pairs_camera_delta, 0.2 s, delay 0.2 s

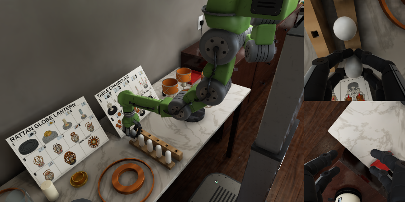R 539 -373 1427, 8 81 58, -99 11 -2, 60, tips 19 -38 147, 18 38 147, -18 38 146, -18 -38 147. L -105 189 1205, 8 81 58, -80 40 -44, 1, tips 19 7 146, 18 -9 146, -18 -10 146, -18 9 146. Base. Camera 923, -8 -81 -58

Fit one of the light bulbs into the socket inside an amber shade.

R: position x=+0 y=+0 z=+0 rotation rx=+0.0 ry=+0.0 rz=+0.0 grip=+1 index index_x=+0 index_y=+0 index_z=+0 middle middle_x=+0 middle_y=+0 middle_z=+0 ring ring_x=+0 ring_y=+0 ring_z=+0 | L: position x=-1 y=-10 z=-8 grip=-1 thumb thumb_x=+0 thumb_y=-5 thumb_z=-2 index index_x=+0 index_y=+8 index_z=-3 middle middle_x=+0 middle_y=+9 middle_z=-3 ring ring_x=+0 ring_y=-7 ring_z=-3 | base forward=+0 left=+0 turn_left=+0.0
